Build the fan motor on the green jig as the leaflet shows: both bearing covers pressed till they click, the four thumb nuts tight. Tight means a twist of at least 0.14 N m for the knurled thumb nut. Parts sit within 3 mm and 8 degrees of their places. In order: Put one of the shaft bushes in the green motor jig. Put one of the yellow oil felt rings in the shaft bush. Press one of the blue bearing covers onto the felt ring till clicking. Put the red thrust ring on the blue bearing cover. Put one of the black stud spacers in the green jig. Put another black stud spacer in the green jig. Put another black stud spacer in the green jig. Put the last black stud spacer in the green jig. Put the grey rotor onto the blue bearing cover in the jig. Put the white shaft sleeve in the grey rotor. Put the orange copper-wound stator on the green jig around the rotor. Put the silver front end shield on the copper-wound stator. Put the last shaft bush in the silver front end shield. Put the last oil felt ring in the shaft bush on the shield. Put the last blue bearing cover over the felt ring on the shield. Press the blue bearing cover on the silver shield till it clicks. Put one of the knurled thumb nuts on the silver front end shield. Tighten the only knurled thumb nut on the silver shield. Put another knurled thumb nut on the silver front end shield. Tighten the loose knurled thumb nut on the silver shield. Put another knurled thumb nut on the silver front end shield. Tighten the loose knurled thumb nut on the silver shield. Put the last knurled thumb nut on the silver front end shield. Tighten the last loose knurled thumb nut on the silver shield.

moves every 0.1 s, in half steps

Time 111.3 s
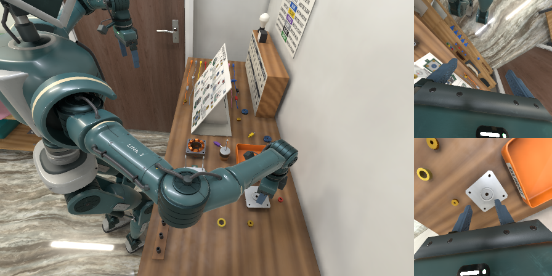C546 R559655342500600500540500592051e495585294 L425605462499600501436499576110e371566506

B546537564
B544536563
B540532558
B534527550
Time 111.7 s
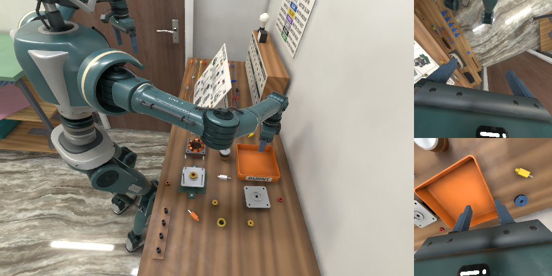C546 R567655397500600500523500597051e514585340 L413606491499600500423500564110e352566525

B527521539
B518514526
B509507512
hold
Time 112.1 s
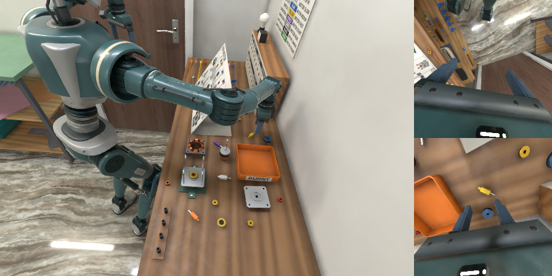C546 R567655417500600499516501599051e519585361 L408606500500600500419500558110e342566532

hold
hold
hold
hold
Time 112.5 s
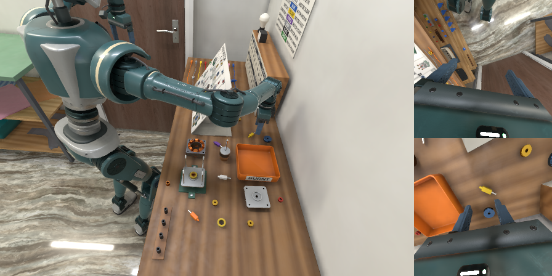C546 R567655416500600500517500599051e519585360 L408605500499600500419499558110e342566531

hold
hold
R518506499
R536514498
R554522495
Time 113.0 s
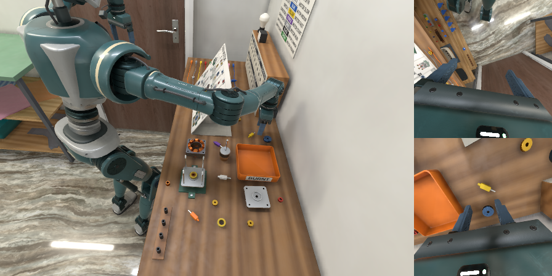C546 R570655416500600500517500599051e520586363 L408605500499600500419499558110e342566531

R562524495
R554520495
R540516498
R522508499
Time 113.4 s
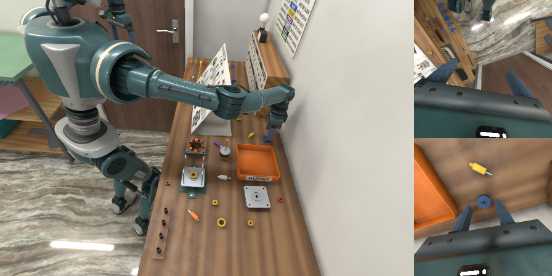C546 R582660415500600500517500599051e522589373 L408605500499600500419499558110e342566531

hold
hold
hold
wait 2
R500500498
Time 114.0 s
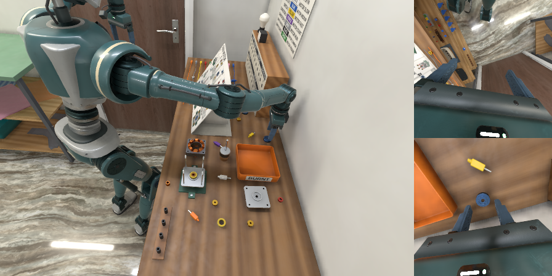C546 R583661415500600500517500599051e522589373 L408605500499600500419499558110e342566531

hold
R500500498
hold
hold
R500520502
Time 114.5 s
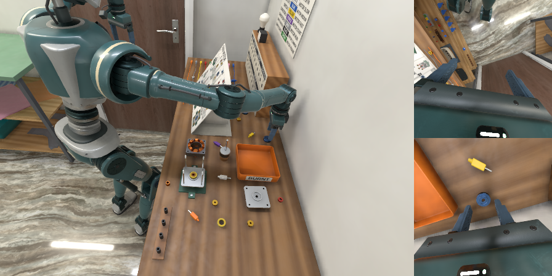C546 R583661415500600500517500599051e522589373 L408605500499600500419499558110e342566531

R498538502
R498544502
R500536500
R500520500
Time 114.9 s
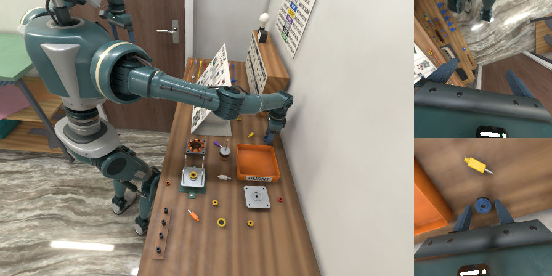C546 R583669415500600500517500599051e522592376 L408605500499600500419499558110e342566531

hold
hold
R500500500500500500474
hold
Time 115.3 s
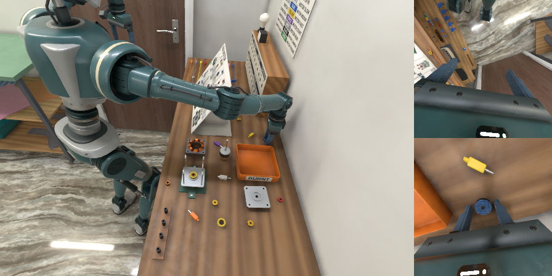C546 R583670415500600500517500599044e522593376 L408605500499600500419499558110e342566531

hold
hold
hold
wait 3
R498474502
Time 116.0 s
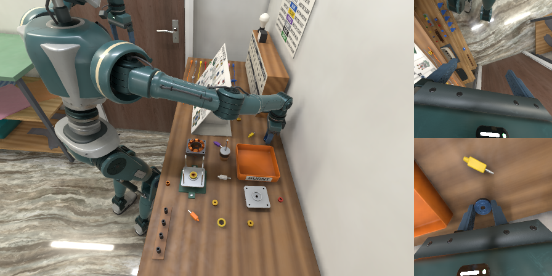C546 R583670415500600500517500599036e522593376 L408605500499600500419499558110e342566531

R494446504500502500500
R484426507500512500500
R472422509500524500500
R461416516500536500500
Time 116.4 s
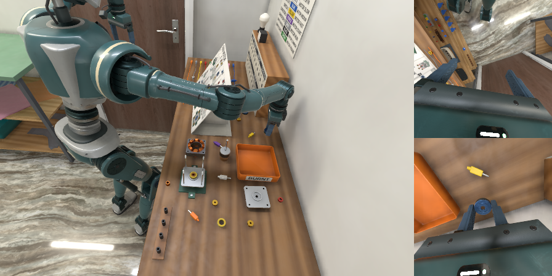C546 R579656416500600500525500597036e522587370 L408605500499600500419499558110e342566531

R451414521500546502500
R445410523500548502500
R445408523502548502500
R445408523502548502500
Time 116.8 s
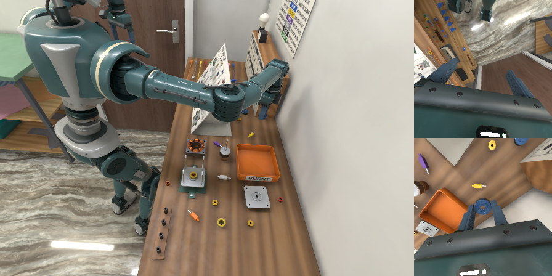C546 R568636421501600500556500583036e520583363 L408605500499600500419499558110e342566531

R445410523500548502500
R443410525500548502500
R443408525500548502500e500480506
R445408525500550502500e503474512
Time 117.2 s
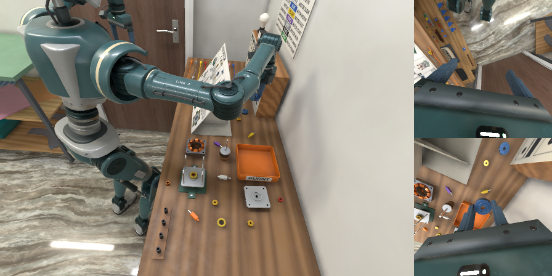C546 R556617425500600500581500558036e519579362 L408605500499600500419499558110e342566531

R443410525500554502500
R437420527500564502500
R429430530500572500500
R418450534500572502500
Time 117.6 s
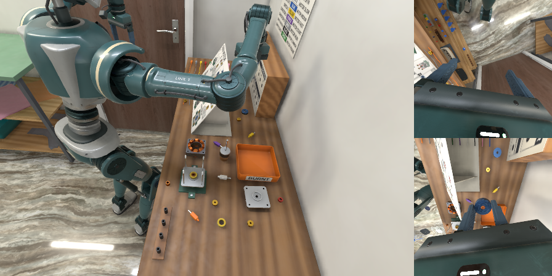C546 R543599431501600500599499516036e520575366 L408605500499600500419499558110e342566531

R406470539500568502500
R402492541502572502500
R402510539502580502500
R406532539500580504500
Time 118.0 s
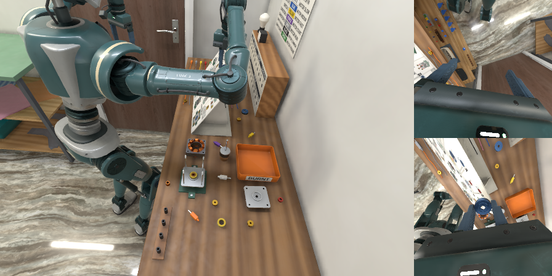C546 R523597439501600500593499463036e522573371 L408605500499600500419499558110e342566531

R410548537500576504500e505498522
R418566534500570502500e505500518
R425574530502564502500
R433576527502560502500
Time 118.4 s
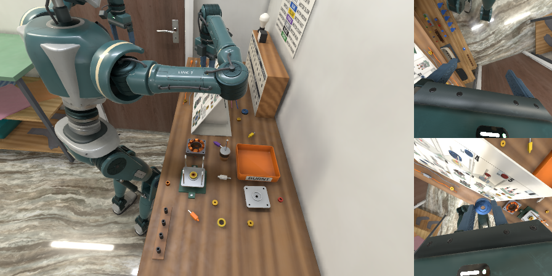C546 R505609446501600500562500422036e523573376 L408605500499600500419499558110e342566531

R443570523500556502500
R455562516500540502500
R469550512500522502500
R484528507
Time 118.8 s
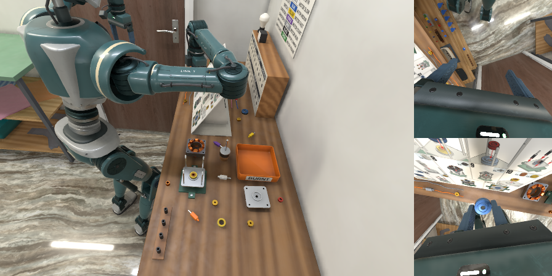C546 R495622450500600500536500407036e524576381 L408605500499600500419499558110e342566531

hold
R500500500
hold
B499499499
B497497492
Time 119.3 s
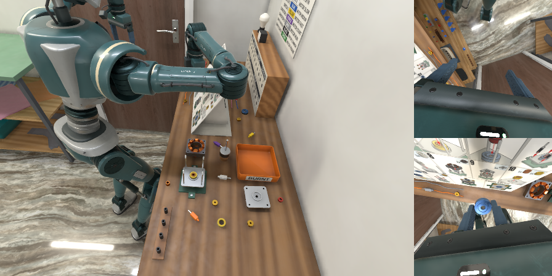C546 R495624450500600500535500406036e524577381 L408605500499600500419499558110e342566531

B494493480
B489488465
B485483452
B481479441
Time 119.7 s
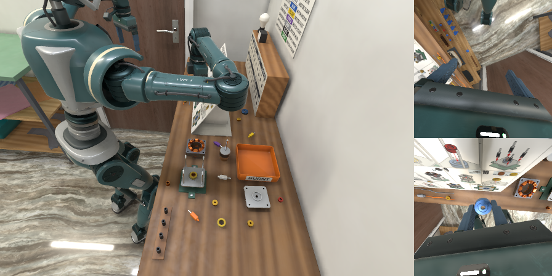C546 R499624434500600500526500404036e521577363 L417606492499600500425500566110e355566529

B478476433
B476475428
B476474426
B477475427
